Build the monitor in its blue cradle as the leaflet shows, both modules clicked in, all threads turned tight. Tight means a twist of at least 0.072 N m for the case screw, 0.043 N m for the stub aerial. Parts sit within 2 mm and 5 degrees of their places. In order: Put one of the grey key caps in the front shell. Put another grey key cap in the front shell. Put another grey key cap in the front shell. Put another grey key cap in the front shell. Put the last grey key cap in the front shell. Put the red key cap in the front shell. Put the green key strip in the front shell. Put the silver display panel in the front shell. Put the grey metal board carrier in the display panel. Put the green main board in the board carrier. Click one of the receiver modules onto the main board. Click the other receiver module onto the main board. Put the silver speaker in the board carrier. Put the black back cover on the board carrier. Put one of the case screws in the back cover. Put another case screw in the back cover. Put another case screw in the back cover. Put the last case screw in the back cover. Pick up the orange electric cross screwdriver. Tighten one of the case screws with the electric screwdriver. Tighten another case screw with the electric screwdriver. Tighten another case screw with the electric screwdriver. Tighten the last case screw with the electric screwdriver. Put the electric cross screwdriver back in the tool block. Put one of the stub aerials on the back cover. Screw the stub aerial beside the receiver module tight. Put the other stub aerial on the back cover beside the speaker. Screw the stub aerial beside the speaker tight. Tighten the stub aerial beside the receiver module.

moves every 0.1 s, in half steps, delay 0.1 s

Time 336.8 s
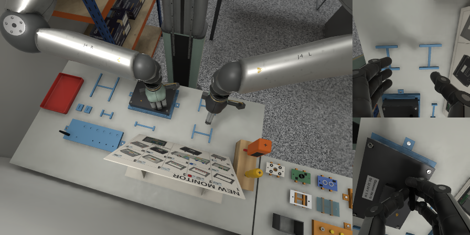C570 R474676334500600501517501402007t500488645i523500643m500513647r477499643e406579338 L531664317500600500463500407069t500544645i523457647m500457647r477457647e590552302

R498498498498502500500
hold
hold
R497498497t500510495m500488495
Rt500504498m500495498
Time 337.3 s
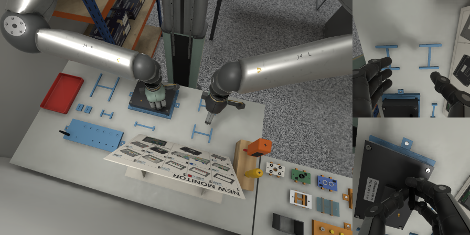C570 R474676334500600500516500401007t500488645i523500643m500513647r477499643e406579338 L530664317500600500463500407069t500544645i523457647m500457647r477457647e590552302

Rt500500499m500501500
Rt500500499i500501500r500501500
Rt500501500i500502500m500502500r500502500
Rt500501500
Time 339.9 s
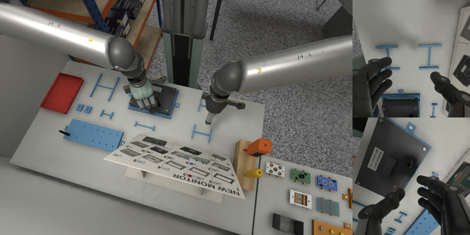C570 R457662329501600499541499409021t500480645i523519647m500519647r477519646e388560341 L530664317500600500463500407069t500544645i523457647m500457647r477457647e590552302

R398498474498454498500
R397498472498454498500
R399500472500454498500
R399500472500454498500
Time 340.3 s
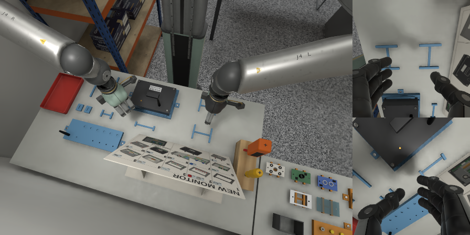C570 R434662322503600499569497428022t500480645i523519647m500519647r477519646e373553352 L530664317500600500463500407069t500544645i523457647m500457647r477457647e591552302

R397500472498454498500e460470542
R397498470497452497500
R399498470498452498500
R397498472498454498500
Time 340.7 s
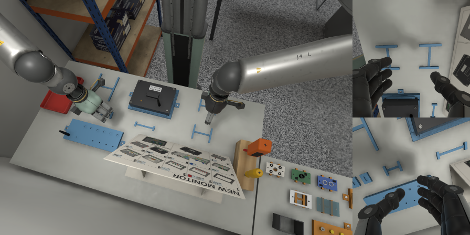C570 R409662315506600500592495461022t500480645i523519647m500519647r477519646e366547361 L530664317500600500463500407069t500544645i523457647m500457647r477457647e591552302

R397498472498454498500
R397500470498452498500
R397498470498452498500
R399500472498454498500
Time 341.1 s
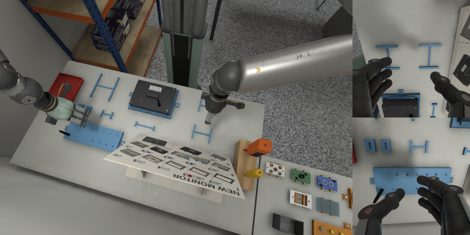C570 R389662309507600501599493491022t500480645i523519647m500519647r477519646e363545365 L530664317500600500463500407069t500544645i523457647m500457647r477457647e591552302

R404512473498456498500e509516486
R414526474498460498500e516534480
R445542486498474500500e519540477
R483552496498490500500e520540479
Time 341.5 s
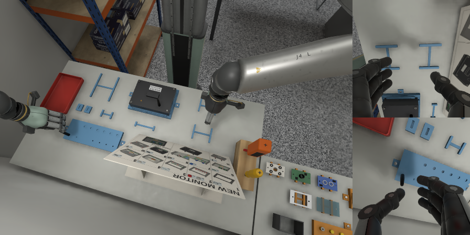C570 R369666303509600502597491521022t500480645i523519647m500519647r477519646e366550361 L530664317500600500463500407069t500544645i523457647m500457647r477457647e591552302

R500538502e513530487
hold
hold
hold
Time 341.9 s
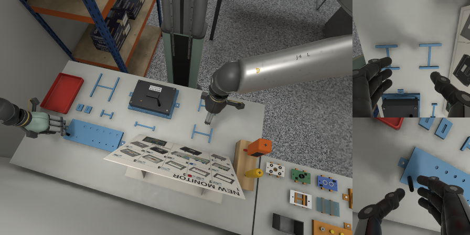C570 R368673303509600502597491524022t500480645i523519647m500519647r477519646e367554360 L530664317500600500463500407069t500544645i523457647m500457647r477457647e591552302

hold
hold
hold
R505498503
hold
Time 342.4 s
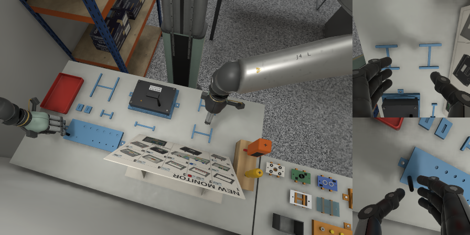C570 R368673303509600502597491523022t500480645i523519647m500519647r477519646e367554361 L530664317500600500463500407069t500544645i523457647m500457647r477457647e591552302

hold
hold
R500512502
R500528502
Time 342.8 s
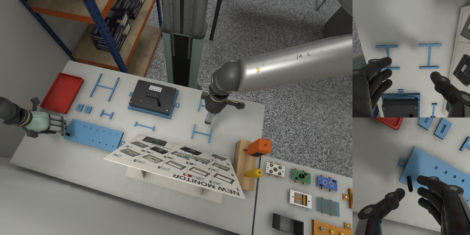C570 R368674303509600502597491523022t500480645i523519647m500519647r477519646e367554360 L530664317500600500463500407069t500544645i523457647m500457647r477457647e591552302

R503538503
R502540502
R502532502
R500520502
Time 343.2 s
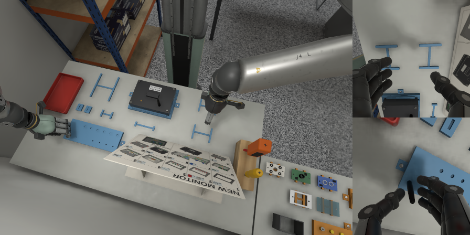C570 R368682303509600502597491523022t500480645i523519647m500519647r477519646e370560358 L530664317500600500463500407069t500544645i523457647m500457647r477457647e591552302

R500508502
hold
hold
hold
Rt500501500i500498500m500498500r500499500
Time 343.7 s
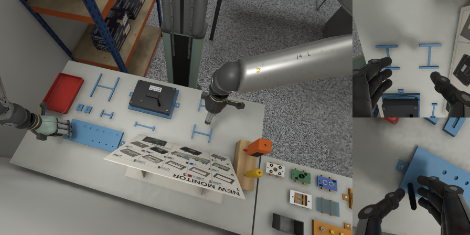C570 R368684303509600502597491523021t500480645i523519647m500518647r477519646e370561358 L530664317500600500463500407069t500544645i523457647m500457647r477457647e591552302

Rt500504500i500495500m500494500r500496500
Ri500495500
Rt500504501i500495500m500494500r500496501
Rt500504501i500494500m500494500r500496501
Rt500505500i500495500m500494500r500495500
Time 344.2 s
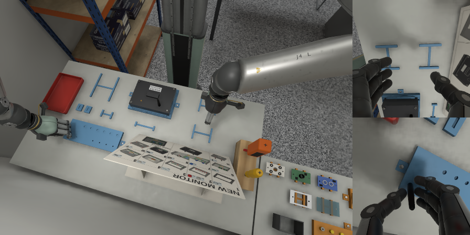C570 R368684303509600502597491523011t500484645i523513647m500512647r477515647e370561358 L530664317500600500463500407069t500544645i523457647m500457647r477457647e591552302

Rt500501500i500494500m500499500r500494500
Ri500494500m500499499r500494500
Ri500495500r500494500
Rt500503499i500499500m500497499r500499500
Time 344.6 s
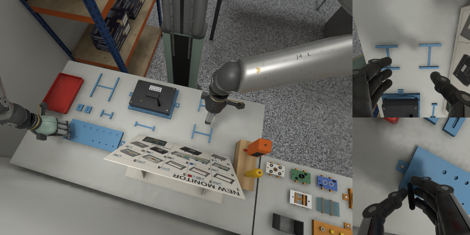C570 R368683303509600502597491523010t500484646i523506647m500512647r477508647e370561358 L530664317500600500463500407069t500544645i523457647m500457647r477457647e591552302

Rt500506498i500499499m500496499r500499499
hold
Rm500495498
Rm500494498
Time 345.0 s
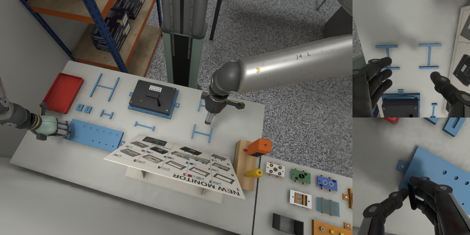C570 R368684303509600502597491523009t500486645i523505646m500512648r477507646e370561358 L530664317500600500463500407069t500544645i523457647m500457647r477457647e591552302

hold
hold
R502490502
R502482502
R500478502
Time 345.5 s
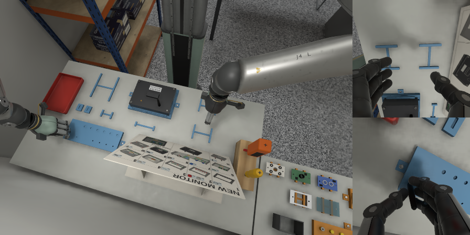C570 R368682303509600502597491523009t500486645i523505646m500512648r477507646e370560358 L530664317500600500463500407069t500544645i523457647m500457647r477457647e591552302

R505476505500496500500
R528476514500476500500
R555478526500456500500
R576482536500440500500
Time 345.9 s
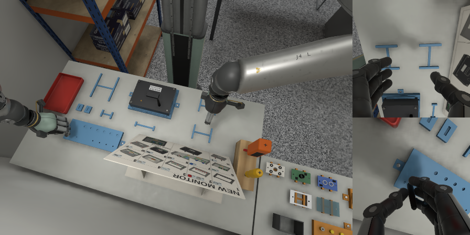C570 R374677306508600503591491540009t500486645i523505646m500512648r477507646e368555360 L530664317500600500463500407069t500544645i523457647m500457647r477457647e591552302

R589486541500430500500e500486498
R594488542500428500500
R596490544502424500500e509500488
R594490542502424500500e514504482
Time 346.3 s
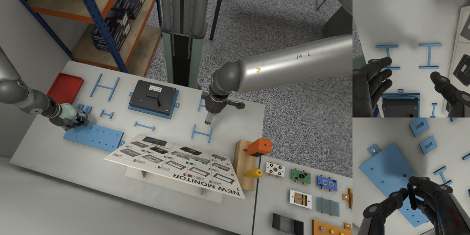C570 R394675314505600507557491582009t500486645i523505646m500512648r477507646e368553359 L530664317500600500463500407069t500544645i523457647m500457647r477457647e591552302

R596490544502424500500e516512482
R596488542500426500500
R596490544500424498500
R596490544502424498500
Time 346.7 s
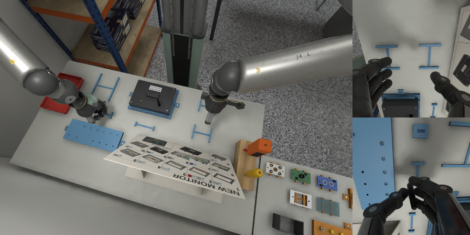C570 R415673324500600509502491600009t500486645i523505646m500512648r477507646e372554354 L530664317500600500463500407069t500544645i523457647m500457647r477457647e590552302

R596490546502426500500
R594490544500428500500
R594490544500424498500
R594490544500424498500
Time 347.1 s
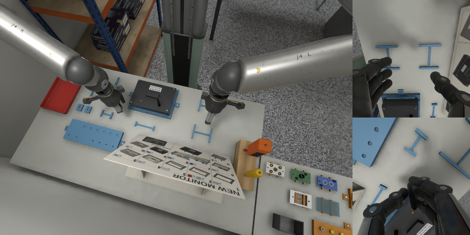C570 R436671333495600509447490584009t500486645i523505646m500512648r477507646e384554343 L530664317500600500463500407069t500544645i523457647m500457647r477457647e590552302

R587492542500430500500e582500445
R570502536500444500500
R549510526502462500500
R526508515502480498500
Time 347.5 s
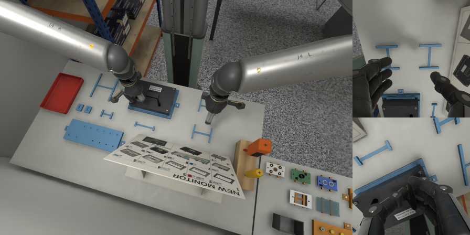C570 R452672340492599506417490554009t500486645i523505646m500512648r477507646e399556334 L531664317500600500463500407069t500544645i523457647m500457647r477457647e590552302

R507502505500494498500
hold
hold
hold
